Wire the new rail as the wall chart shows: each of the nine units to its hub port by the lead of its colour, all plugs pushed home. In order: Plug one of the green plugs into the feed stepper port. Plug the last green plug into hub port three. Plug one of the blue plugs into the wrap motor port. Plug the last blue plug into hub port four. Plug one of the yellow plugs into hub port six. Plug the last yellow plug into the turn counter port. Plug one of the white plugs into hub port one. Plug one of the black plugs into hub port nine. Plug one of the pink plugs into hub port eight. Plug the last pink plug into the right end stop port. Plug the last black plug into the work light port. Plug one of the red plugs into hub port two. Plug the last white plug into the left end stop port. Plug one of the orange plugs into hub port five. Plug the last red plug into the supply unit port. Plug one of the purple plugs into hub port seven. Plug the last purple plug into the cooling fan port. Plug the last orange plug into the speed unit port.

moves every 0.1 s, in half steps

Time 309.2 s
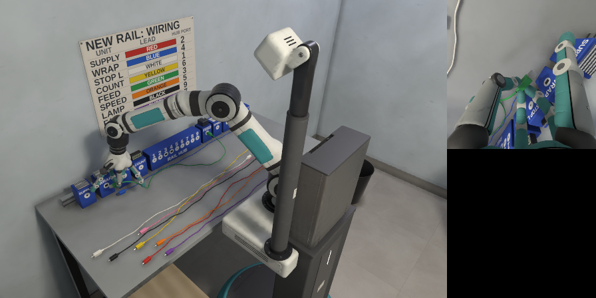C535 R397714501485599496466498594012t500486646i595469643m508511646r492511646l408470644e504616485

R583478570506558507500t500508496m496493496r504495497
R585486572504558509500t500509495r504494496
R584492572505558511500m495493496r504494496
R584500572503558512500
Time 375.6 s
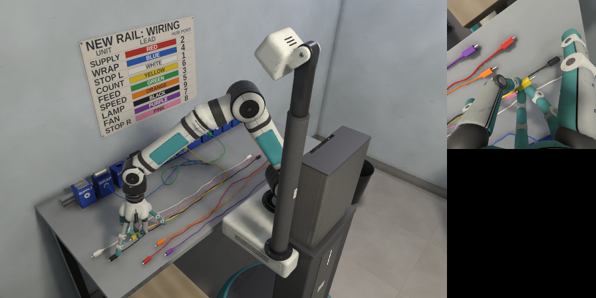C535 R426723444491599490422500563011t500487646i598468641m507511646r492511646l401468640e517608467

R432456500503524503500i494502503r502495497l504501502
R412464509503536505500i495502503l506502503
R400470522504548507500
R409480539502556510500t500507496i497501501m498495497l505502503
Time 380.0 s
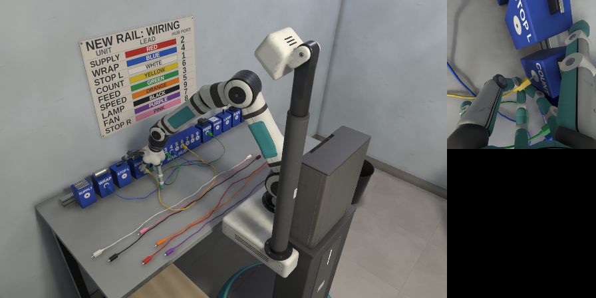C535 R418726537464591519547501588012t500486647i606465635m508512647r492511646l394466636e517610492

R497490497498510500500
R495490497498510500500
R495490497500510502500
R497490495500508502500i505499496m500498499l496499497
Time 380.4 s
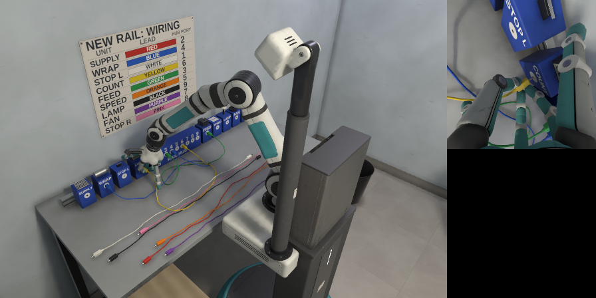C535 R417725536465591521554501584012t500487647i604466637m508512647r491511647l395466636e516609491

R499492496500504500500m499497499r502499499
R500496500
hold
hold
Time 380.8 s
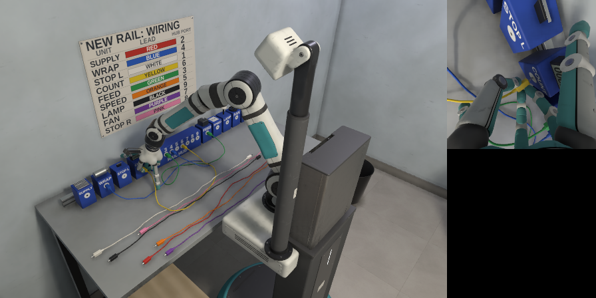C535 R416724535466592522555501583012t500487647i606465635m508513647r492511646l392465634e516609490

Rt500506497m498495497r502497498l499500499
R502500500t500515491i502499499m493488492r507490493l500501500
Rt500524483i499500500m488481485r512483486l502501502
R501500504t500529478i497501502m485477481r515479482l503501503
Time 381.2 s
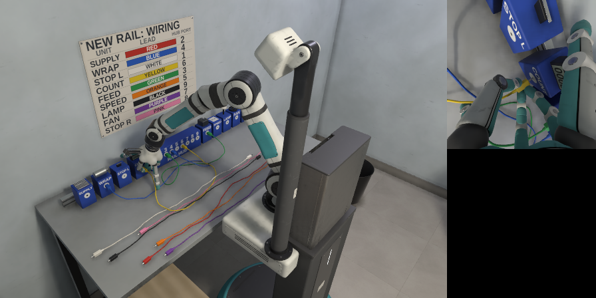C535 R416724535466591522555501583009t500488646i606465635m506512646r493510645l394466635e516610490

R498498507i494502505m486477481l504501503
R494498508i494502504l504501503
R492498508i494502504l504501503
R492498510i496502503
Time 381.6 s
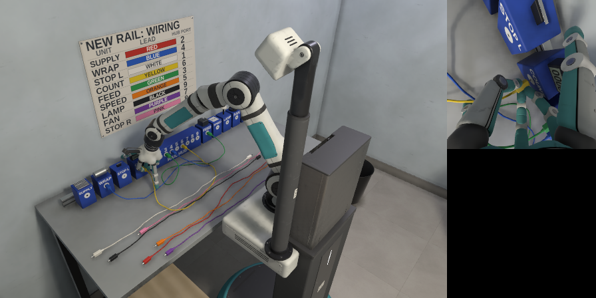C535 R415724536466592521555501583008t500489645i599468640m505511645r493510645l398467639e515610491

R492498510i494502504
R491498513
R489498515i497501501
R485498516
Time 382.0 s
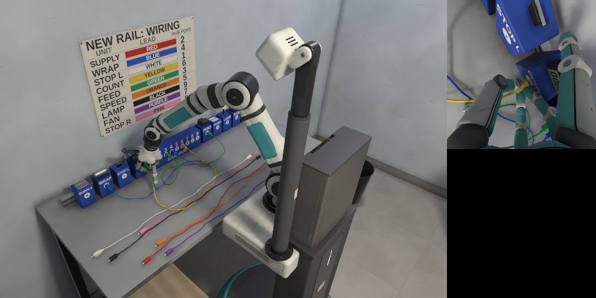C535 R415724537466592521555501583008t500489646i595469643m504511645r492509645l400468640e514611492

R484498518i499500500
Ri496501502
hold
R501500504500500500500
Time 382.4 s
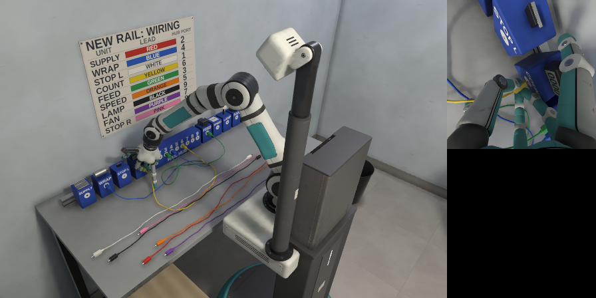C535 R414724537466591522556501583008t500488646i592470644m499510644r489508645l400468640e514611492

hold
hold
hold
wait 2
Rt500526480m491482486r517483484
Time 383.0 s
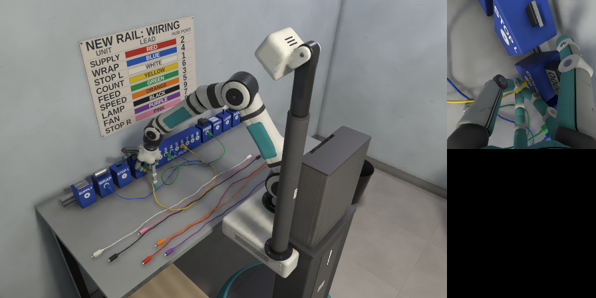C535 R414724537466591522556501583008t500489646i591470645m501510644r489508645l400468640e514611492

R501498506t500515489i509497495m497491493r511491491l496498497
R501498504t500499498i517495489m505502500r502503499l489496491
R502500501t500492501i517495488m509507503r499508501
R504500501502498501500t500492501i514495489m510508503l493498494
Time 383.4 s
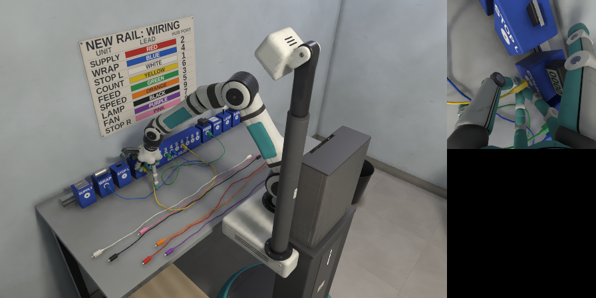C535 R414724537466591522556501583012t500485645i604466636m502512644r489510645l392465634e514611491

R506500501504498501500t500493502i509497493m511508504l496499496
R506500499504500501500t500498501m512508504l497499497
R504500499504500501500m512507504
Rm512506503
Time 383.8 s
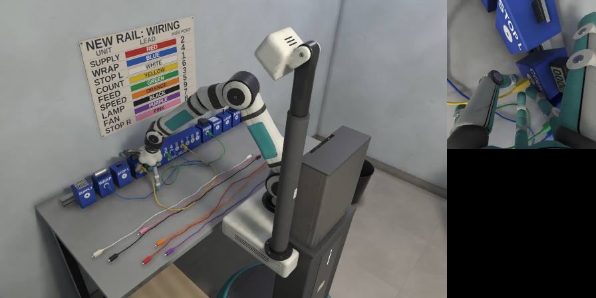C535 R415725537465590526556498583023t500479647i613463629m508516645r488516646l388463630e515610490

Rm512505503
R501496504m513505503
R501496504t500504499m504500502r502497500
Rt500506500m501498502r503496500
hold
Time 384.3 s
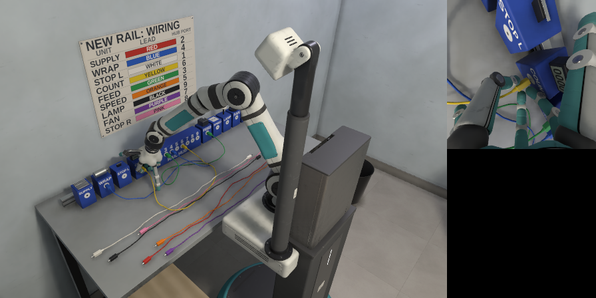C535 R415725537465590526556498583018t500483647i613463629m508515646r490514647l388463629e515610490

Rt500503500m500497501r503496500
Rt500499499m500495500r503496500
Rm499495500r503496500
Rm499496500r503495499
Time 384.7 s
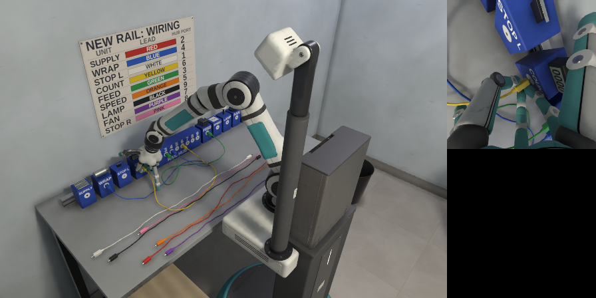C535 R415725537465590525556498583012t500483647i613463629m507511647r493510647l388463629e515610490

Rm501500500r503495500
Rr504495501
Rr505495502
Rt500505498i499500501m497495498r504496496l501500501
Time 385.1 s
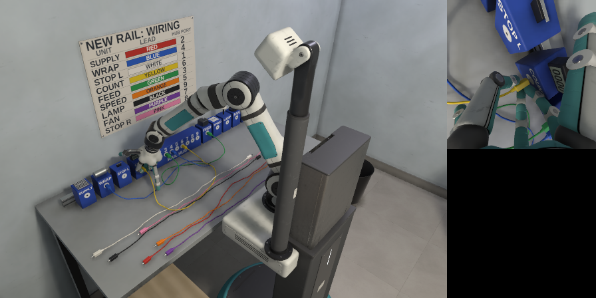C535 R415725537465590525556498583011t500482647i613463629m508511646r494507651l388463629e515610490

Rt500510495i496501503m494492495r506492491l505502505
Rt500514492i494502506m492489493r508489487l506502505
Rt500509496i494502505m495493496r506493493l506502505
Rt500508496i494502505l506502505
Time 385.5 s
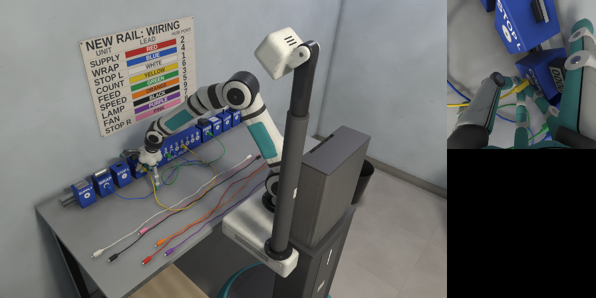C535 R415725537465590525556498583008t500484646i608465634m507509646r494507647l393465634e515610490

Rt500507496i494502505l506502505
Ri494502505r506492494l506502505
Ri494502504
hold
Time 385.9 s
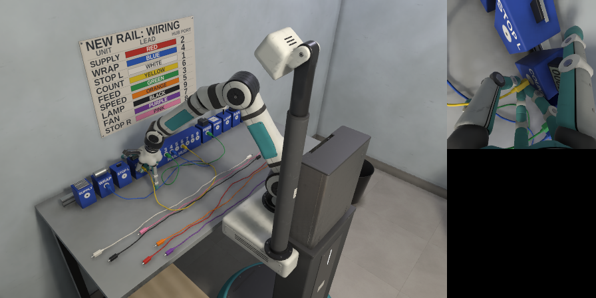C535 R415725537465590525556498583008t500484646i601467639m507509646r494507647l399467639e515610490

hold
Ri496501502
Ri495502503r505492494
R503498497
Ri496502502
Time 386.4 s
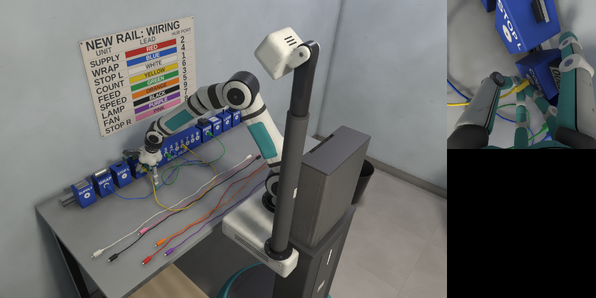C535 R415725537465590526556498583008t500484646i594469643m507509646r494507647l400467640e515610490

Rt500508496r506492494
Rt500509495i497501501m494492494r506491493
Rt500511495i497501501m493491494r507490493
Rt500514492i499500501m492488492r509487490
Rt500523485i501500500m487482485r514481483l499500499
Rt500527480i500499500m485479481r516478479
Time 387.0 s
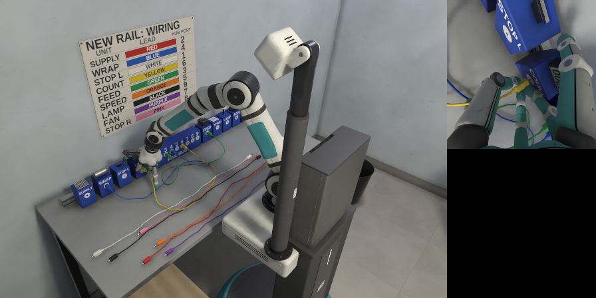C535 R415725537465590526556498583007t500485646i592470644m506509646r494506646l400467640e515610490

R502498501t500527480i499501500r517477478
R499498504i498501501m485478481l498499499
R496496507t500525482i498501501m486480483r516480481
R492496510t500521486i497501501m489484487r513483485l498499499
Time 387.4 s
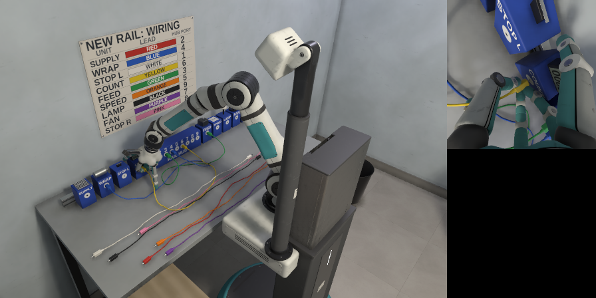C535 R415725537466590525556498583006t500485645i590470645m505508645r494506646l401468640e515610491

R491496513t500523484i498501501m488482485r515482483
R489496513t500526481m487480483r517480480
Rt500527480m487479482r518479479
Rr519479479
hold
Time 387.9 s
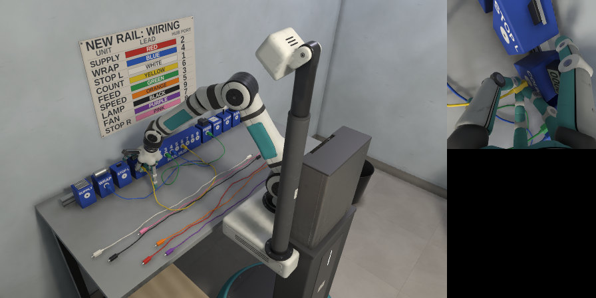C535 R414725538466590525556498583006t500485645i589471645m502508644r492505646l402468642e514611491

hold
Rt500525482i503500499m490482485r517482482l496499497
Rt500514491i511497494m497491493r510492491
R494498510t500501499i520494487m506503500r500505498l490497492
R494496510t500496501i518494488m509507502r497510500l489497492
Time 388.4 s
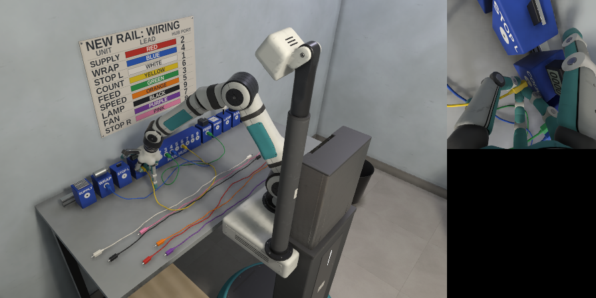C535 R414725538465590526556498583009t500484645i602467638m502509643r490507645l400467640e514611491

R496492509i514496490m511508503
R498484507t500498501i507498494m512509504r500506501l494498495
R502474501t500497501m516513506r500505501l496498497
R505468497t500499500i502499498m517513506r501502500l496498497
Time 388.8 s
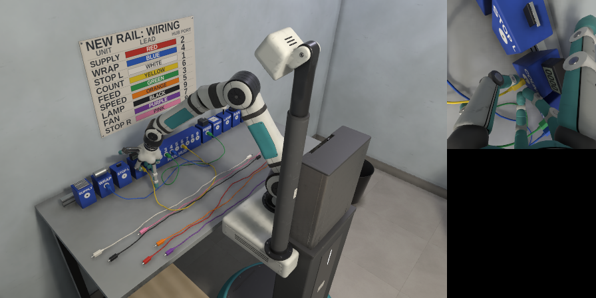C535 R415723538465590526557498582018t500481647i611464631m502512643r488515647l394466635e516610490

R514474488498500500500i503499497m517513506
R519484483i502499498m516510505l495499496
R514494488m508502502
Rm497495499
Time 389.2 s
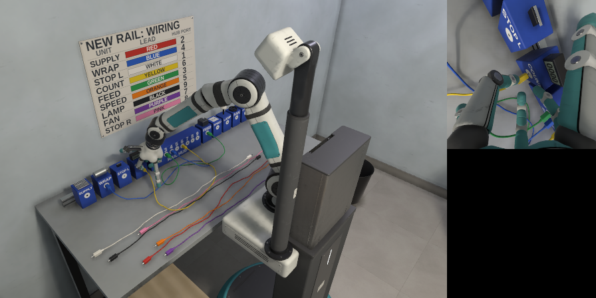C535 R417719535465590526557499582031t500480646i612463630m519523648r488516647l388464630e519608489

R504498499m493493498l498499498
hold
R502498500500500502500m496497499
R499510502
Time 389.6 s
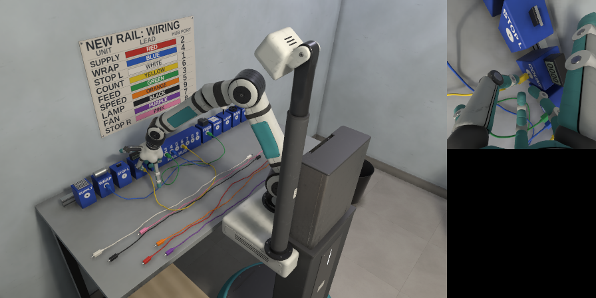C535 R417719535465590526557499582025t500480646i613463629m512517647r488516646l387463629e519608488

R495522503500500500500m499499500
R495524505
R497518505
hold
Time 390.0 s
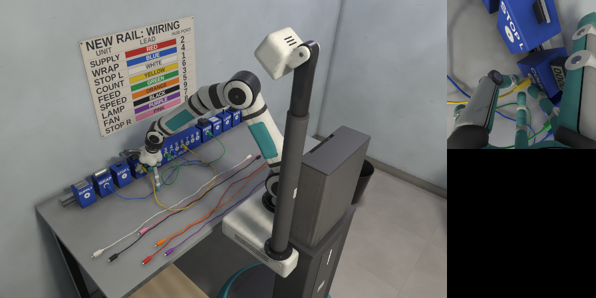C535 R416725536465590525557499582024t500480646i613463629m511516647r488516646l387463629e516609490

hold
Rm501500500
Rt500503500m498497500r502497500
Rt500504500m497496500r503496500
Rt500504500m497496500r503496500
